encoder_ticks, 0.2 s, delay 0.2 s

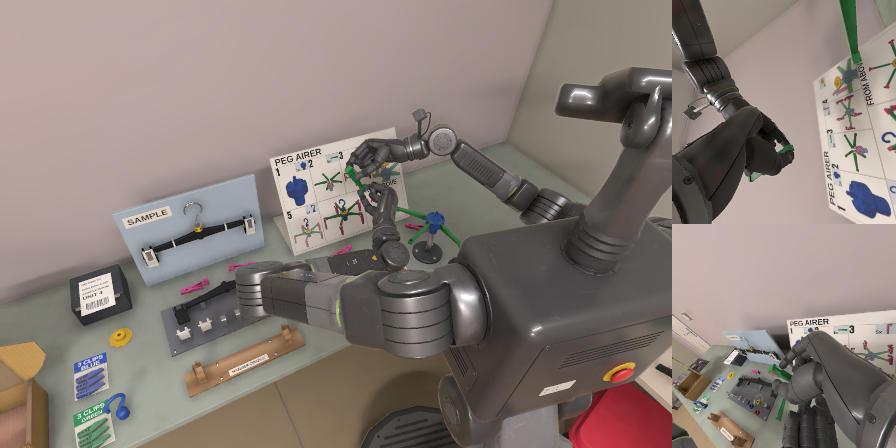R joints 58 8 -48 83 72 -52 50, 508 159 1126, -33 82 -47, 93 37 -1, 9, tips 15 29 124, 16 63 126, 6 44 74, -10 40 66, -21 39 60. L joints 55 40 -93 116 -55 -76 38, 513 127 1058, 90 44 -2, -40 79 -46, 0, tips 16 -37 124, 16 -57 125, 7 -45 63, -10 -43 56, -22 -41 51. Torso joints 369. Base. Camera -267 409 1709, 71 -19 -68, -24 -97 1
2707,2144,1502,2987,2872,1459,2618,9,15,29,124,16,63,126,6,44,74,-10,40,66,-21,39,60,2669,2502,989,3365,1424,1181,2480,0,16,-37,124,16,-57,125,7,-45,63,-10,-43,56,-22,-41,51,369,0,0,2048

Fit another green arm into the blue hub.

2706,2144,1501,2987,2871,1460,2618,2,15,34,124,16,58,126,6,44,74,-10,40,65,-21,40,59,2669,2502,989,3365,1424,1181,2481,0,17,-52,119,18,-42,120,7,-45,63,-10,-43,56,-21,-41,51,369,0,0,2048
